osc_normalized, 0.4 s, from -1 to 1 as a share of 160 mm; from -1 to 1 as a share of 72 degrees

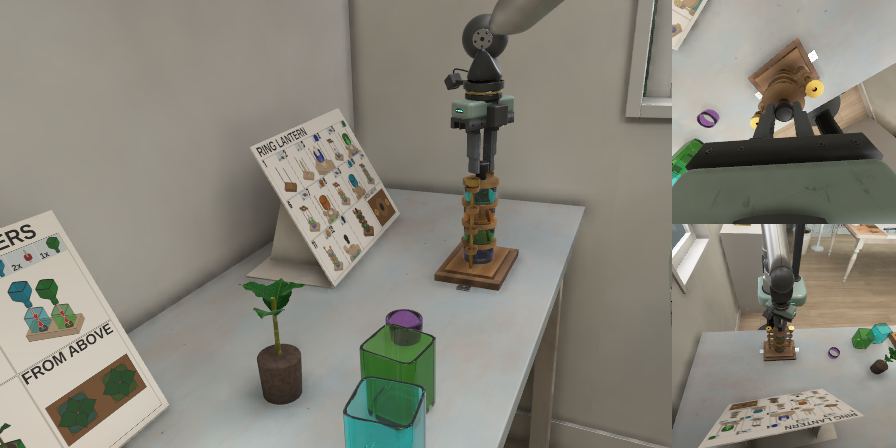R 463 6 207, 0 0 -100, -51 -86 0, 25. Base. Camera 211 1046 489, 45 -83 -34, -89 -46 -6

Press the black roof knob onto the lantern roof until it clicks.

[0.001, 0.000, -0.063, 0.000, 0.000, 0.000, 1.00, 0.000, 0.000, 0.000]
